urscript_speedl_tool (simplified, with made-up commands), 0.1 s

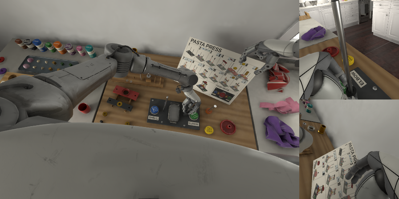R 431 430 351, 0 100 0, -45 0 89, 58, tips 13 14 134, 25 88 136, 7 88 135, -11 44 71. L 227 716 237, -19 89 -41, -92 -1 40, 6, tips 16 -34 133, 17 -64 135, 7 -49 67, -11 -46 61. Base. Head 9 66. Camera 1584, 0 91 41, 100 0 0

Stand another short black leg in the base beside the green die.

right: speedl(in_tool([0.000, 0.000, 0.000, 0.00, 0.00, 0.00]), a=5)
right: rq_move(111)
right: set_thumb([0.000, 0.000, 0.000])
right: set_index([0.000, 0.000, 0.000])
right: set_middle([0.000, 0.000, 0.000])
right: set_ring([0.000, 0.000, 0.000])
left: speedl(in_tool([0.000, -0.004, 0.006, 0.00, 0.00, 0.00]), a=5)
left: rq_move(255)
left: set_thumb([0.000, 0.000, 0.000])
left: set_index([0.000, 0.000, 0.000])
left: set_middle([0.000, 0.000, 0.000])
left: set_ring([0.000, 0.000, 0.000])
set_base([0.000, 0.000, 0.00])
set_head([0.00, 0.00])
